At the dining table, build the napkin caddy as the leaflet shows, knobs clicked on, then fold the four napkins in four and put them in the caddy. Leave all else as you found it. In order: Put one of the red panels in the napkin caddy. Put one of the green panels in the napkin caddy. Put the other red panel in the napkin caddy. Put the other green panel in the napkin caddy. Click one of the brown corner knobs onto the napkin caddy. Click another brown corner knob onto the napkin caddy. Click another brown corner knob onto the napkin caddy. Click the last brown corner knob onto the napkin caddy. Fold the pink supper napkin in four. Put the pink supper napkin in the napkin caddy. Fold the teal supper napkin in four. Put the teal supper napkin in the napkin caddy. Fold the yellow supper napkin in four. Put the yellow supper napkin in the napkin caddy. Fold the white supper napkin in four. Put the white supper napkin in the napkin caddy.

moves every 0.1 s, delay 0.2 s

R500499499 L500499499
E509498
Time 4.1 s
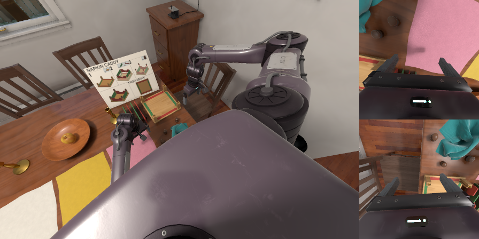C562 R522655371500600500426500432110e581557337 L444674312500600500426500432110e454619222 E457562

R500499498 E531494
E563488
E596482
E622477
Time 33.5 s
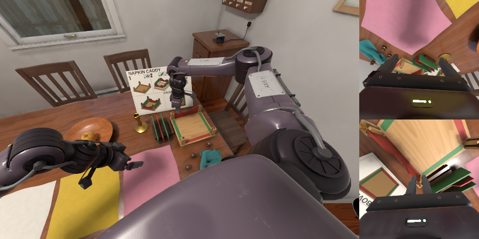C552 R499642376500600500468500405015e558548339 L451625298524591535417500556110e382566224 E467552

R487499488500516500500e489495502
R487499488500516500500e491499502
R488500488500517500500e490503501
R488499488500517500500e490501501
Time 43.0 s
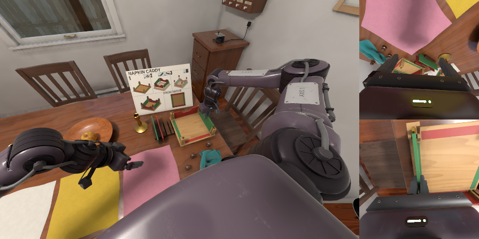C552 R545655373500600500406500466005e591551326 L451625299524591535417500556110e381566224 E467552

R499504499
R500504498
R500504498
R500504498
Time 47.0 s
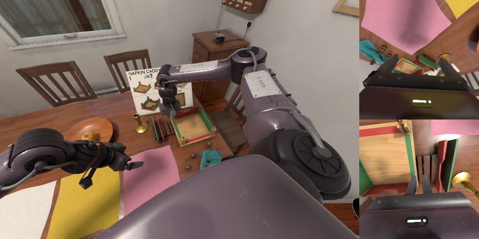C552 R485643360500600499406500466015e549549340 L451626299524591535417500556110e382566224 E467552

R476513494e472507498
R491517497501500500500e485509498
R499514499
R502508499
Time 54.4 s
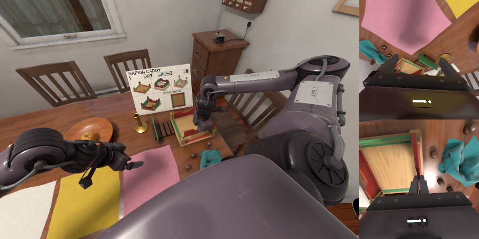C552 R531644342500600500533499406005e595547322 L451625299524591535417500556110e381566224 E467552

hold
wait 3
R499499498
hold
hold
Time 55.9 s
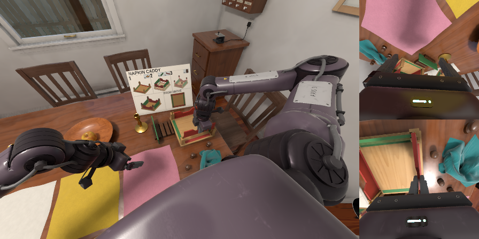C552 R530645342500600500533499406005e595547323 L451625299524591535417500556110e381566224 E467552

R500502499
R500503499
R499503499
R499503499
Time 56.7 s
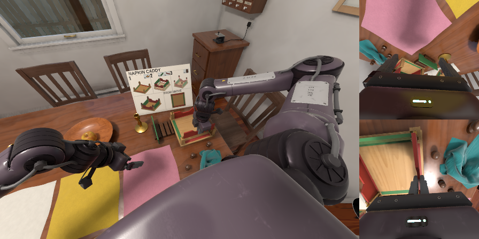C552 R530648342500600500533500406005e595548323 L451625299524591535417500556110e381566224 E467552

R500504499
R500504499
R500505499
R500505499
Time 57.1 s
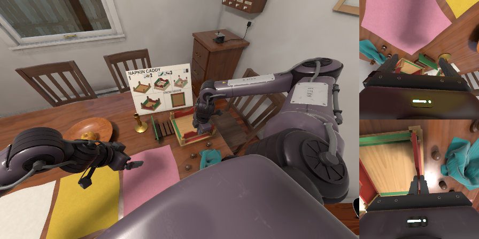C552 R530650342500600500534500406005e594549324 L451625299524591535417500556110e381566224 E467552

R500504499
R499504499
R500505499
R500505499
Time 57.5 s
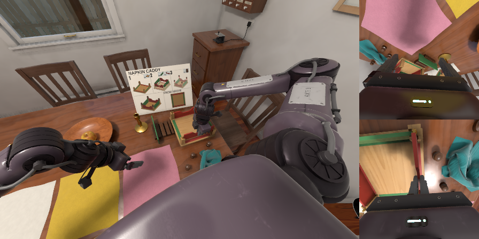C552 R530652342500600500533500406005e594549324 L451625299524591535417500556110e381566224 E467552

R500505499e498505503
R500504499e498505503
R500504499e497504502 Le501500501
R499504499
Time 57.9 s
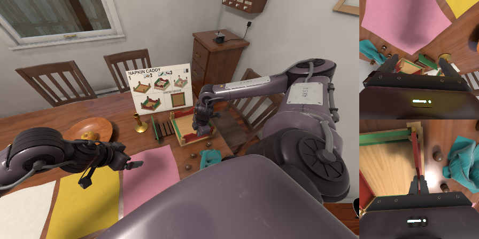C552 R530655342500600500534500406005e593550325 L451625299524591535417500556110e381566224 E467552

R500505499
R500505499
R500505499
R499504499
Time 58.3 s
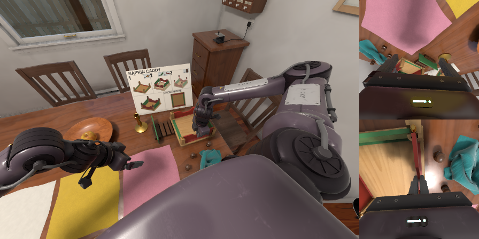C552 R530658342500600500533500406005e593552325 L451625299524591535417500556110e381566224 E467552

R500504499
R500503499
R500502499
R500502499
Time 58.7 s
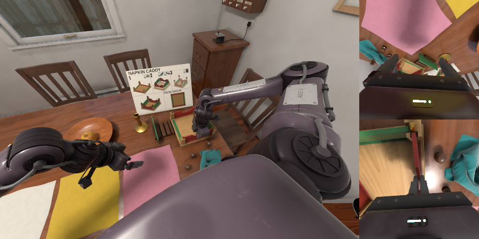C552 R530660342500600500534500406005e592552326 L451625299524591535417500556110e381566224 E467552

hold
R499501499
hold
hold
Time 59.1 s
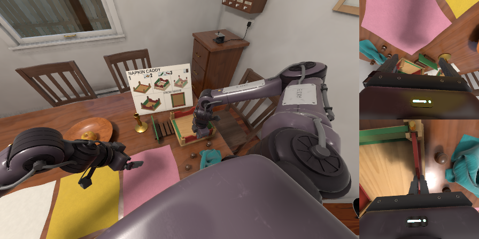C552 R530661342500600500533500406005e591552326 L451625299524591535417500556110e381566224 E467552

R500499499
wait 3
R500499499500500500510
hold
hold
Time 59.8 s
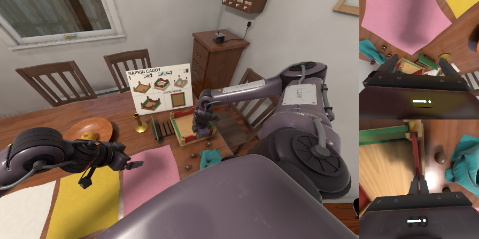C552 R530661342500600500533500406005e592552326 L451625299524591535417500556110e381566224 E467552

hold
hold
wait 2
R499495499
R499489498
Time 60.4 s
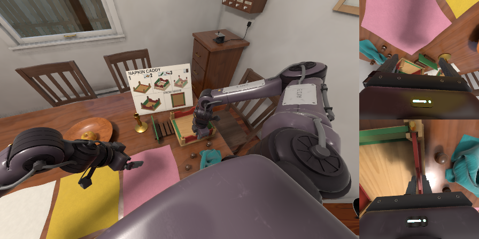C552 R530661342500600500533500406015e592552326 L451625299524591535417500556110e381566224 E467552

R500479498
R500470499
R496466500500501500500
R492468500500503499500
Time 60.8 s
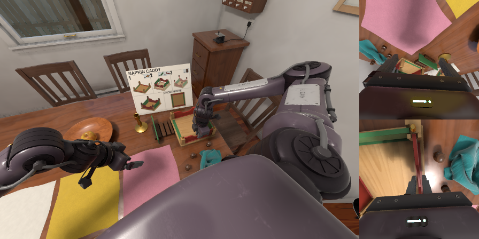C552 R530654342500600500533500406015e595551323 L451625299524591535417500556110e381566224 E467552

R486478501500509499500
R481490502500514500500
R478497503500516500500
R476499503500517500500e476494516
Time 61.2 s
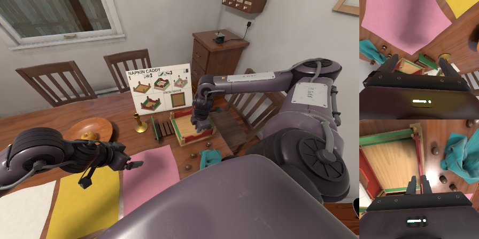C552 R526643343500600500524500403015e591549326 L451625299524591535417500556110e381566224 E467552

R475499504500517500500
R476499504500516500500
R476499503500516500500
R476499503500517500500
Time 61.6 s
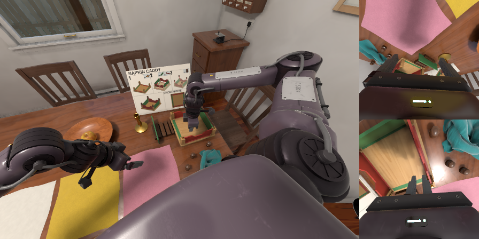C552 R515643345500600500499500400015e581547332 L451625299524591535417500556110e382566224 E467552

R475499503500517500500
R475499503500517500500
R475499503500516500500
R476499504501516500500
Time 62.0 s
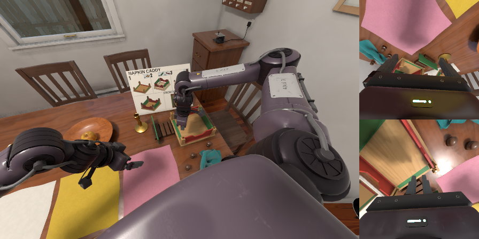C552 R504643347500600499473500404015e571547337 L451625299524591535417500556110e382566224 E467552

R476499504501517500500e474500506
R476499503500517501500e474494505
R476499503500516501500e474492504
R476499504500516500500
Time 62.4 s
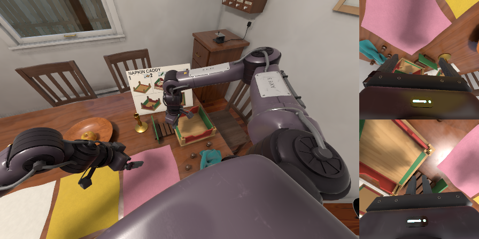C552 R493642349500600500449500414015e560546339 L451624299524591535417500556110e382565224 E467552

R476499504500517500500
R476499504501517500500
R476500503500516500500
R476499503500516500500
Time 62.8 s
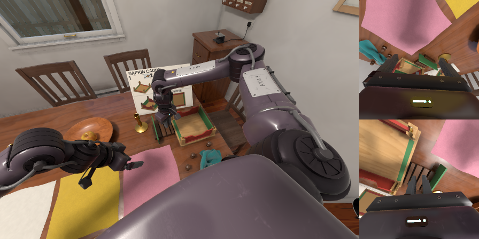C552 R483642351500600500429500430015e549547340 L451625299524591535417500556110e382566224 E467552

R476499504500517500500
R476500504501517500500
R479502503501516500500
R482504502500515501500
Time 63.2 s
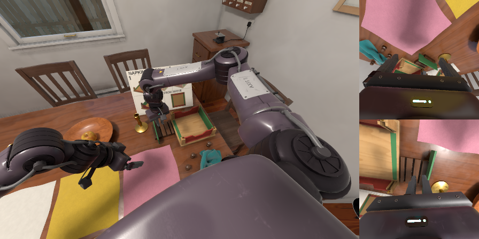C552 R472643353501600499413500450015e538549340 L451625299524591535417500556110e382566224 E467552

R487512502500510501500
R493518501e484508498
R498516500
R500509500
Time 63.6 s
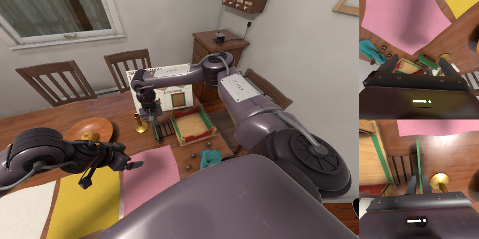C552 R464647354500600500406500467015e531553339 L451625299524591535417500556110e382566224 E467552

R501504499
hold
hold
hold
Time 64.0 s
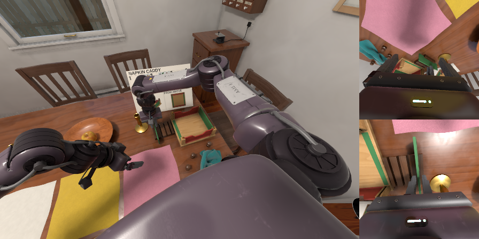C552 R464651354500600500406500467015e531554339 L451625298524591535417500556110e382566224 E467552

hold
hold
R502500500
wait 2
R501499499
hold
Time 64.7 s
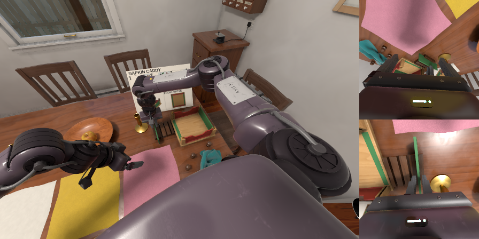C552 R464651354500600500406500467015e531554339 L451625298524591535417500556110e382566224 E467552

hold
R501501499
R501504499
R501510499
R501513499
R501514499
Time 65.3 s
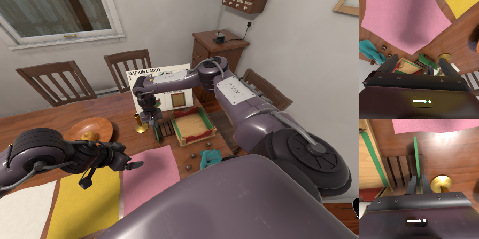C552 R464654354500600500406500467015e531556338 L451625299524591535417500556110e382566224 E467552

R501514499
R501511499
R500506500
R501502499
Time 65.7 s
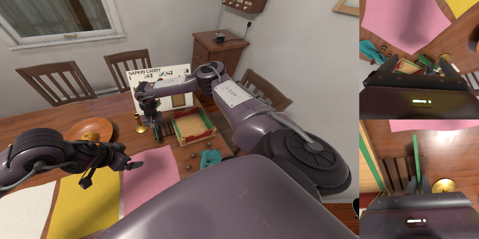C552 R464660354500600500406500467015e530559338 L451625298524591535417500556110e382566224 E467552

hold
hold
R501499499500500500485
hold
hold
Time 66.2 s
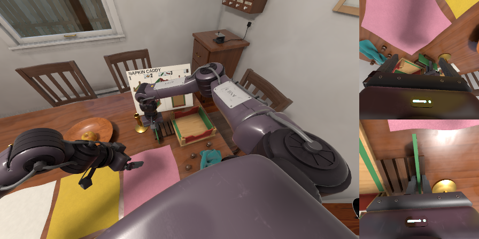C552 R464660354500600500406500467015e530559338 L451625298524591535417500556110e382566224 E467552

hold
hold
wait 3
R500496499
R500493499
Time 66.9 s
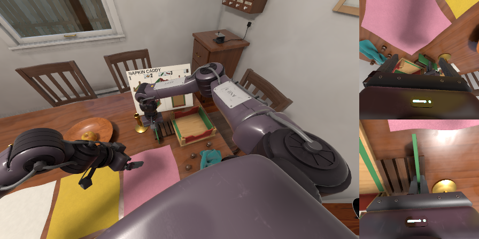C552 R464660354500600500406500467005e530559338 L451625298524591535417500556110e382566224 E467552

R501487500
R501481499
R501472499
R501465499e502481502
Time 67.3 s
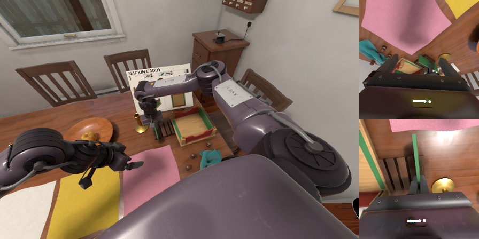C552 R464655354500600500406500467005e531557338 L451625298524591535417500556110e382566224 E467552

R501460499e502476501
R504460499e503473500
R519471500e514477501
R535485502500500499500e527482502
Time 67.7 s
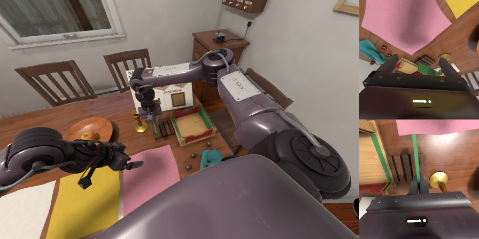C552 R465639354500600500406500467005e534546339 L451625299524591535417500556110e382566224 E467552

R544493503e537488502
R546497503e540492500
R548500502e541497498
R545500502
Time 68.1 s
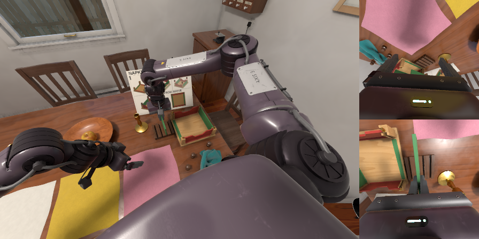C552 R482634356500600500406500467005e550540340 L451625298524591535417500556110e382566224 E467552

R535504502
R525509500
R512511500
R503511499
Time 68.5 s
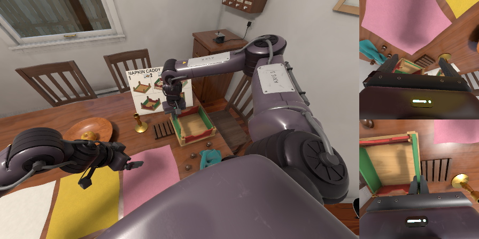C552 R498636357500600500406500467005e564541338 L451625299524591535417500556110e381566224 E467552

R500509499
R500506499
R500504499
hold
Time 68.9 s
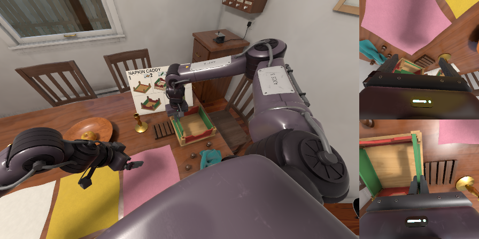C552 R499641357501600500406501467005e564543338 L451625299524591535417500556110e382566224 E467552

R500500499
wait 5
R500500499
R500501499500500501500
R501501498
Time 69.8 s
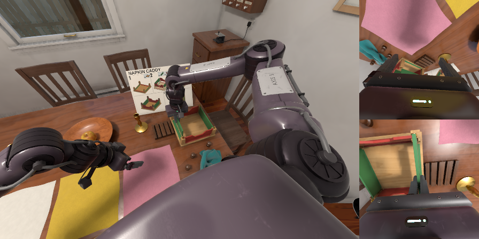C552 R499642357501600500406500467005e564543338 L451625299524591535417500556110e382566224 E467552

R501501498
R500502499
R500503499
R500503499
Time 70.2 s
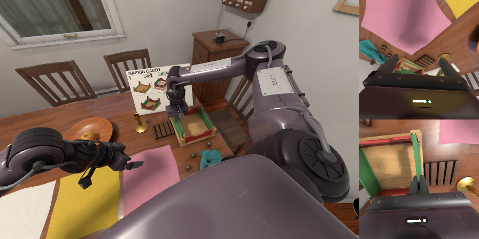C552 R499643357500600500406500467005e564544338 L451625299524591535417500556110e382566224 E467552

R500503499
R501503499
R501504499
R500505499
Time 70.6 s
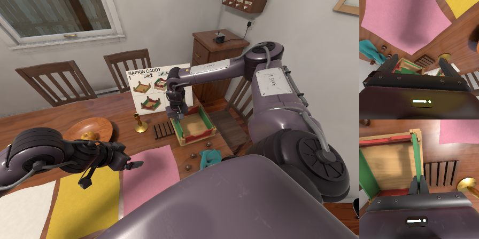C552 R499644357500600500406500467005e564545338 L451625299524591535417500556110e382566224 E467552

R500505498
R500504499
R500504499
R500505499
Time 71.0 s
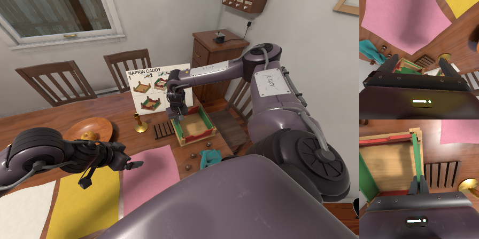C552 R499647357500600500406500467005e563546338 L451625299524591535417500556110e382566224 E467552

R500505499e495501501
R500504499e495499501
R500504499
R500505499
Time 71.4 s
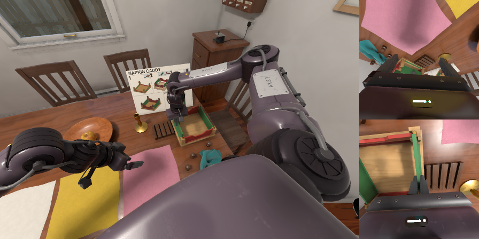C552 R499649357500600500406500467005e562546339 L451625299524591535417500556110e382566224 E467552

R500505499
R500504499
R500504499
R500504498
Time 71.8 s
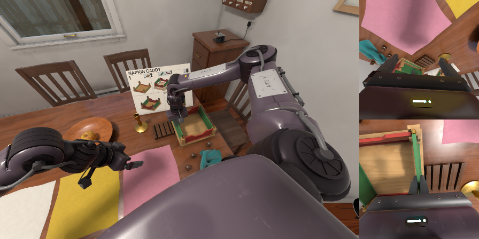C552 R499652357500600500406500467005e562547339 L451625299524591535417500556110e382566224 E467552

R501505498
R501505499
R500505499
R499504499
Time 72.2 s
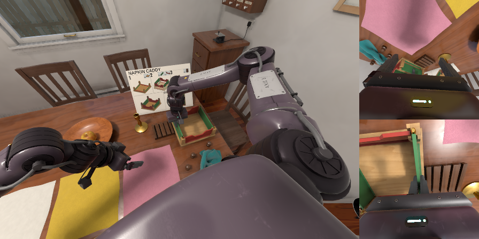C552 R499654357500600500406500467005e561548339 L451625299524591535417500556110e382566224 E467552

R500504499
R500504499
R500504499
R500503499
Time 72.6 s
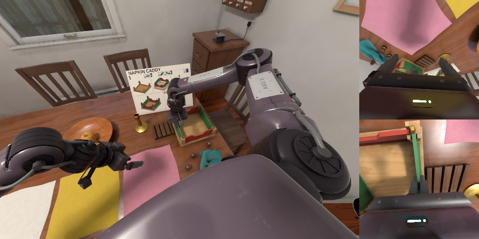C552 R499657357500600500406500467005e561550339 L451625299524591535417500556110e382566224 E467552

R500503499
R500502499
R500501499
hold
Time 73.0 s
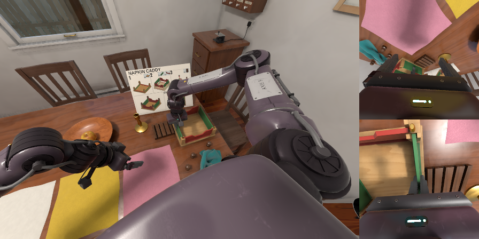C552 R499658357500600500406500467005e560550339 L451625299524591535417500556110e382566224 E467552

R501501499
hold
hold
R500499499
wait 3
R500499499500500500510
hold
hold
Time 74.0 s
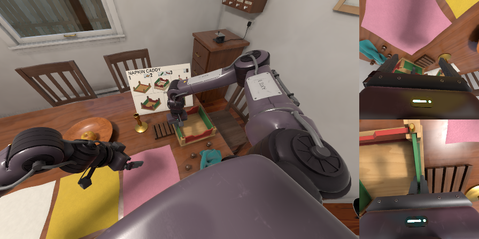C552 R499658357500600500406500467005e560550339 L451625299524591535417500556110e382566224 E467552

hold
hold
hold
hold
R501495499
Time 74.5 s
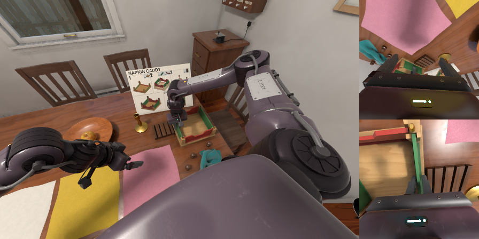C552 R499658357500600500406500467015e560550339 L451625299524591535417500556110e382566224 E467552

R501490499
R500480499
R501471497500499500503
R505468491500497500500
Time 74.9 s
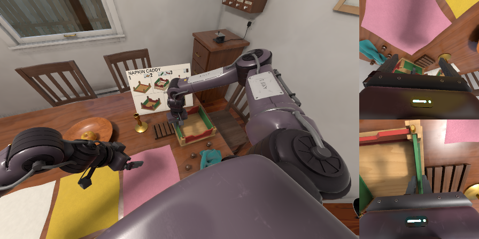C552 R499654357500600500406500467015e561549339 L451625299524591535417500556110e382566224 E467552

R509471483500495500509
R515483471500491500500e519492494
R520495461500487500506e521496493
R523500457500486500500e521500492
